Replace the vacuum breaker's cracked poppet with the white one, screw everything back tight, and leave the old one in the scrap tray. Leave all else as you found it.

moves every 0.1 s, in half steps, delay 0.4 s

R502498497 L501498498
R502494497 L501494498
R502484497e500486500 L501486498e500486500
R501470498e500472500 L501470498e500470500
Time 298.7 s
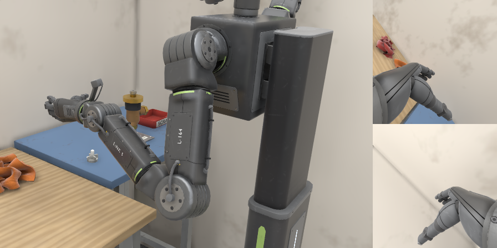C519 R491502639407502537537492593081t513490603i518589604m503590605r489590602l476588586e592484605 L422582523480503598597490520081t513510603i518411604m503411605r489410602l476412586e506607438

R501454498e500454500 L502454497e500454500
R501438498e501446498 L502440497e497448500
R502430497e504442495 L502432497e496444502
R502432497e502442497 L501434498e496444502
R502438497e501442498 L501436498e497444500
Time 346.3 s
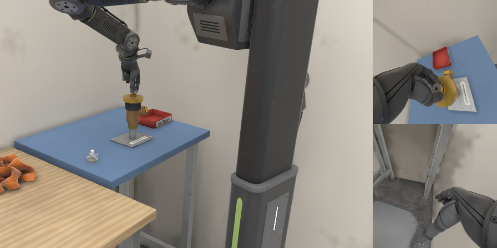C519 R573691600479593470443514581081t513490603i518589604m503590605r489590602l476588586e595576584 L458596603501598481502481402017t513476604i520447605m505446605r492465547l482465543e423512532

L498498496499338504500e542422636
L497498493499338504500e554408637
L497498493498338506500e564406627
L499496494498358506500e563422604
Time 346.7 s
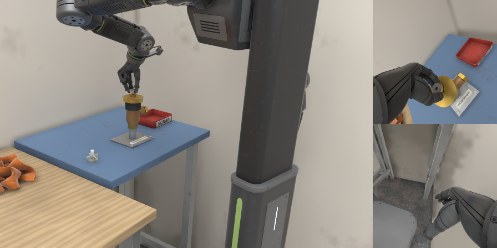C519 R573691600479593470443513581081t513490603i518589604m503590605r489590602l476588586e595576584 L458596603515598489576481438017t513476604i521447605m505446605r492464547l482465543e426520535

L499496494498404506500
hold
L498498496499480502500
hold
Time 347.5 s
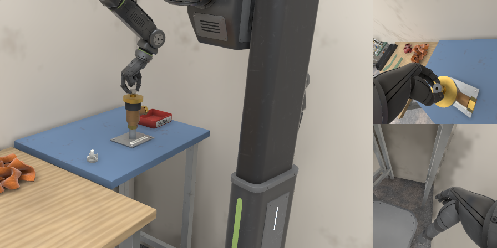C519 R573691600479593470443513581081t513490603i518589604m503590605r489590602l476588586e595576584 L458596603515599509587483546017t513476604i520447605m505446604r492464547l482465543e437503563

L500498500498514506500t500501500i500499500m500499500
L500498500497536508500t500501500i500498500m500498500e511486513
L500500500497568508500t500502500i500498500m500498500
L500500500497602508500t500502500i500497500m500497500
L500500500500630507500t500503500e484474478
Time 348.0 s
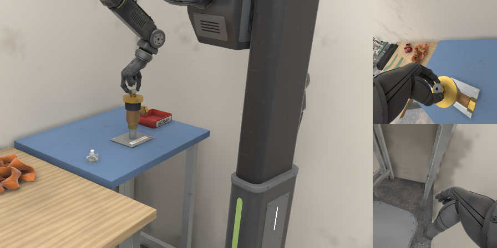C519 R573691600479593470443513581081t513490603i518589604m503590605r489590602l476588586e595576584 L458596603514599508587484546019t513478604i521446605m505446605r492464547l482465543e438503563

L501500498501648508500t500502500i500497500m500498500r500500501l500500501e466484455
L504500498501654506500m500498500r500503503l501502504e442512419
L504500498502658504500i499498500r500502505l500501503e427538383
L501498498502658501500r500501503l500502504e425556357
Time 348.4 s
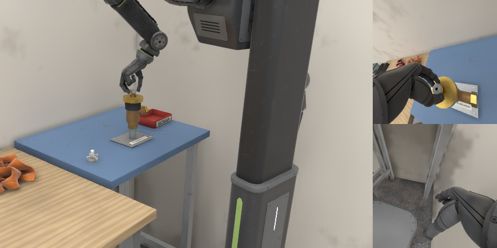C519 R573691600479593470443513581081t513490603i518589604m503590605r489590602l476588586e595576584 L458596603512599501599488512024t513480604i521443605m505443605r492464547l482465543e439500564

L500498497502658501500m500499500r500500502l500501503e436558353
L497498498504658501500r500500502e453546367
L498500496503658500500l501500502e471520407
L496498499506642499500r500500502e487490456
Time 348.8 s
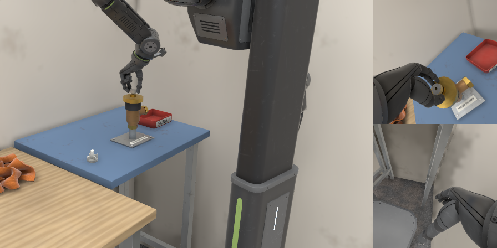C519 R573691600479593470443513581081t513490603i518589604m503590605r489590602l476588586e595576584 L458596603508599493576490436028t513481604i520440605m505441605r492466551l482466546e432500555

L496496502507608497500r500500502
L496494505507572497500
L498496503504548498500r500500502
L499498502501538498500
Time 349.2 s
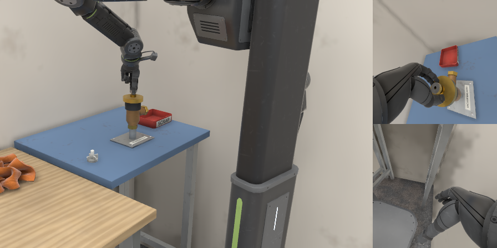C519 R573691600479593470443513581081t513490603i518589604m503590605r489590602l476588586e595576584 L459596602499599488502488401029t513481604i520440605m505440605r492466553l482467549e423507535

L497500500500534500500e528438564
L496498499500534500500e521458542
L494498501502532501500
L497498500502534501500
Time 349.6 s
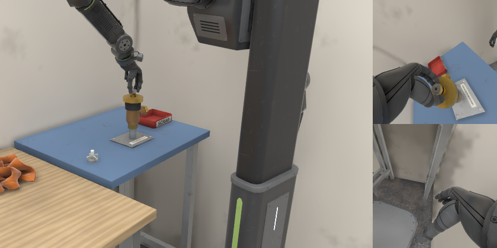C519 R573691600479593470443513581081t513490603i518589604m503590605r489590602l476588586e595576584 L459596603496600492461491408029t513481604i520440605m505440605r492466555l482467550e424501536

L500500497500544500500e477578444
L501500496500574500500e480610436
L499500494498606499500
L497500493500634497500
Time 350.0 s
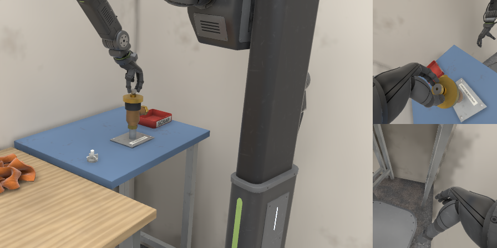C519 R573691600479593470443513581081t513490603i518589604m503590605r489590602l476588586e595576584 L458596603494600492446491417029t513481604i520440605m505440605r492466556l482467550e426494544

L499498494501648496500e523560546
L501498496501656496500
L501498498500658497500e543512595
L501498498500660497500e551486611
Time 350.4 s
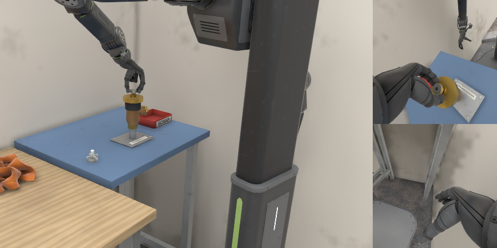C519 R573691600479593470443513581081t513490603i518589604m503590605r489590602l476588586e596576584 L458596603491599494418489444029t513481604i520440605m505440605r492466556l482467550e424507536

L501498498498660499500e561458620
L498498496499660502500e565446616
L495498496499652502500e561452596
L492498497499614502500
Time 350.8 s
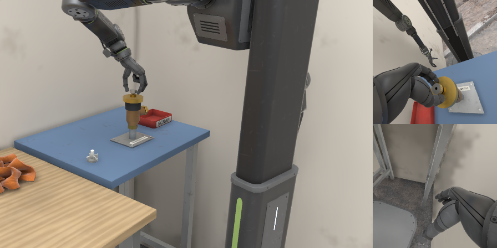C519 R573691600479593470443513581081t513490603i518589604m503590605r489590602l476588586e595576584 L458596603491600502403491521029t513481604i520440605m505440605r492466556l482467550e427516544

hold
hold
hold
hold
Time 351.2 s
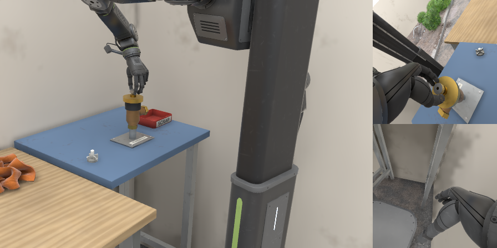C519 R573691600479593470443513581081t513490603i518589604m503590605r489590602l476588586e595576584 L459596603496600508450491586029t513481604i520440605m505440605r492466556l482467550e436510561

hold
L500500497500500503500t500498500i500503500m500502500
L500500497500498503500t500496500i500505500m500504500
Lt500496500m500504500
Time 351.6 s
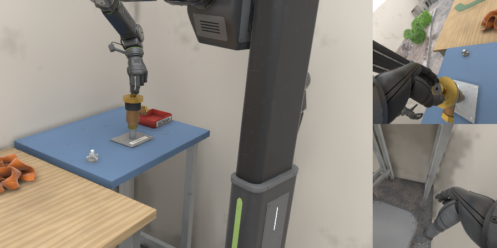C519 R573691600479593470443513581081t513490603i518589604m503590605r489590602l476588586e595576584 L458596603498600508468491594029t513481604i520440605m505440605r492466556l482467550e439508565

L500500497500496500500t500496500i500505500m500504500
L500500497500492500500t500501500i500505500m500504500
L500500497500482500500i500503500m500504500
L500500497500462500500i500499500m500505500
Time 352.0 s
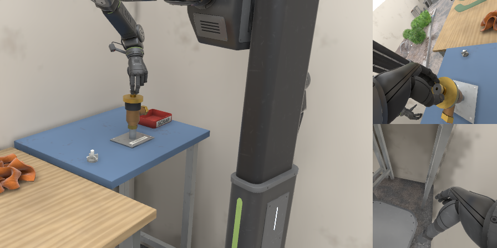C519 R573691600479593470443513581081t513490603i518589604m503590605r489590602l476588586e595576584 L458596603496600508468491594023t513479604i520444605m505442605r492466556l482467550e439507565

L498500499503436500500t500494499i500503499m500502499r500500499e481504479
L500500500503400500500t501488498i499506498m500503498r500500498l500500498
L500500500503370500500t501491498i499505498r500500497e456502438
L500500500501348498500t502491498i499505498m500504498
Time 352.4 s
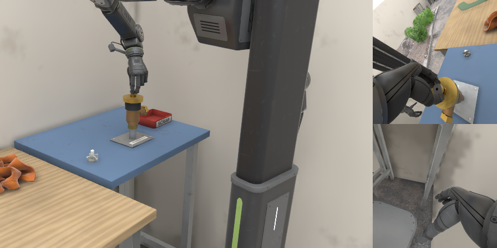C519 R573691600479593470443513581081t513490603i518589604m503590605r489590602l476588586e595576584 L458595603496600508463491592021t513479604i520446606m505446605r492466556l482467550e439508565

L498498499501340498500t502490497i499506498m500505498r500500498l501500498
L498498499501336498500t502489497i499507498r500500498
L497498500501336498500t502487497m500506498r500500498l500500498e454490400
L497498500502342497500t503487496i499508498r500500498l500500498e463482411
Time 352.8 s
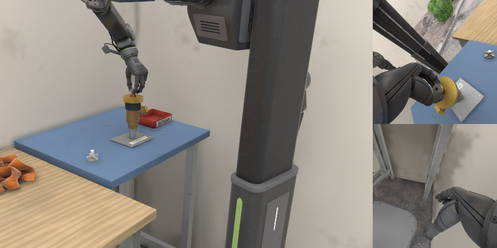C519 R573691600479593470443513581081t513490603i518589604m503590605r489590602l476588586e595576584 L458596603491599506422490561018t512477604i520447605m505446605r492466553l482467548e435508559

L497500500504350498500r500500498
L498498499505376496500m500507497r500500498l500500498
L500498500505410496500i498509497r500499498
L500498497505438496500e521422542
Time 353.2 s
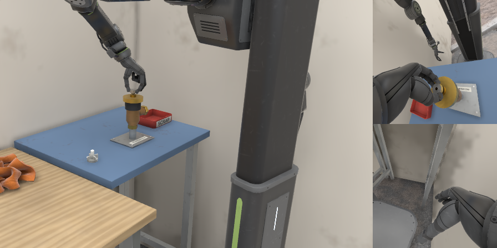C519 R573691600479593470443513581081t513490603i518589604m503590605r489590602l476588586e595576584 L458596603489599497403489480017t512476604i520447605m505446605r492467551l482467546e427507545

L500500497501456498500e514446535
L501498496500464497500t503489497i498507498m499505498r499499499l500499499
L501498496500466497500
L498498496501464498500t503491498i498506499m499504499
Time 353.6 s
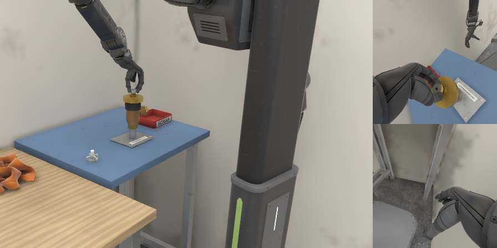C519 R573691600479593470443513581081t513490603i518589604m503590605r489590602l476588586e595576584 L458596603493600493434490425017t512476604i521447605m506446605r492466549l482467544e425499540

L497498498502464501500t503490498m500505499r500499499l500499500
L497498498502462501500t504488497i499507498m500506498
L497500498502454501500t504487496i499509497m500507497r500499499
L497502498500422500500
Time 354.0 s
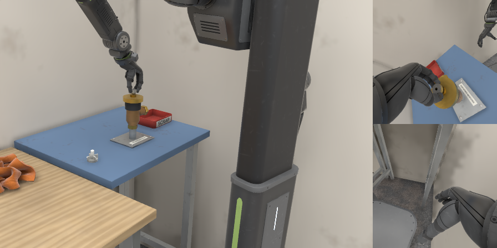C519 R573691600479593470443514581081t513490603i518589604m503590605r489590602l476588586e595576584 L458596603495600492450491414017t512476604i520447605m505446605r491465548l482466543e426495543

L497500498500384500500e503606448
L495500496502354501500
L494498495503338502500e522590514
L495498496503334502500e528560557
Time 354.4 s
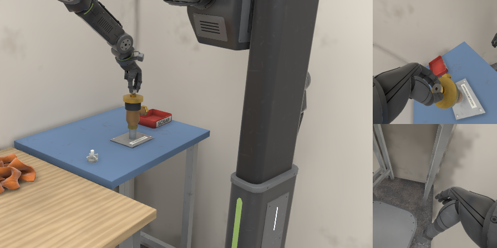C519 R573691600479593470443513581081t513490603i518589604m503590605r489590602l476588586e595576584 L458596603497600492470491405017t512476604i520448605m505446605r492464547l482465543e423505533

L500500497504336501500e531486618
L501500496502336501500e547410674
L499500494500336503500e569372695
L495498494498332506500e585380677
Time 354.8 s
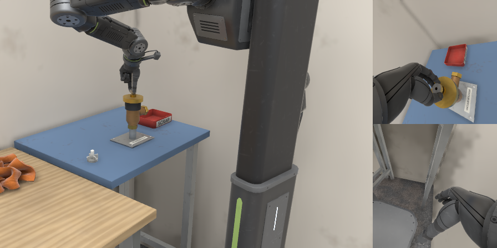C519 R573691600479593470443513581081t513490603i518589604m503590605r489590602l476588586e595576584 L458596603504599491540490409017t513476604i520447605m505446605r492464547l482465543e424520528

L495496494497338508500e584414637
L496488495498380506500e564440588
L498480496498428503500e541456549
L498478496e521466522
